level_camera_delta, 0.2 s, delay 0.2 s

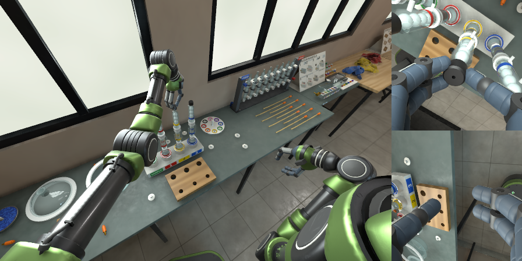R 358 583 347, -24 92 33, 52 40 -75, 34, tips 0 -26 145, 12 25 147, -12 25 146. L -105 503 626, -10 98 -15, 55 18 81, 13, tips 0 16 143, 12 -15 146, -12 -15 146. Base. Camera 1691, 0 74 67, 100 0 0

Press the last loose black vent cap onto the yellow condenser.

R500500500500500500500t500500500i500500500m500500500 L500511500500500500487t500472485i500529485m500526487 B500500500
